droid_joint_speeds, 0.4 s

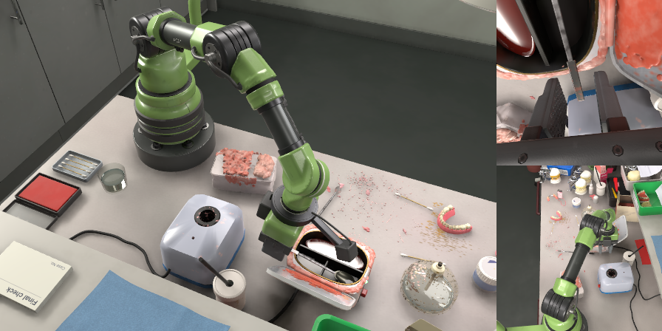R joints 29 66 66 -24 68 -41, 325 -197 845, -20 1 -98, -5 -100 0, 32. Camera 476 -621 1481, -30 63 -71, 91 41 -2

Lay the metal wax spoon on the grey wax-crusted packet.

[0.00, 0.00, 0.00, 0.00, 0.00, 0.00, 1.00]
